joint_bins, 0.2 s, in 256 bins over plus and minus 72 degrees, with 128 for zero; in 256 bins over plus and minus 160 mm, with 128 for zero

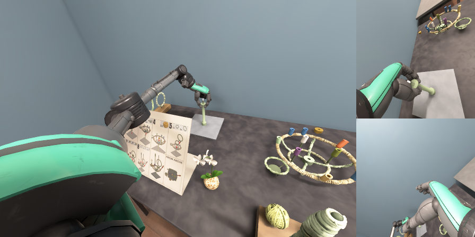R joints 35 63 19 121 -73 51 -99, 471 -222 535, 12 99 4, 99 -12 -5, 96, tips 15 -12 123, 21 106 124, 4 106 125, -13 107 122, -28 104 102. L joints 85 55 -60 45 104 -74 -58, 631 471 152, 0 -1 -100, -75 66 0, 7, tips 16 -35 124, 23 -57 124, 6 -58 125, -10 -43 56, -22 -42 51. Torso joints 181. Base. Head 48 28. Camera 152 68 522, 48 66 -57, 73 -67 -15

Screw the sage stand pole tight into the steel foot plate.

128 128 128 128 128 128 128 255 128 128 128 128 128 128 128 128 128 128 128 128 128 128 128 128 128 128 129 128 129 129 0 129 139 133 129 124 130 128 122 131 128 128 128 128 128 128 128 128 128 128 128 128
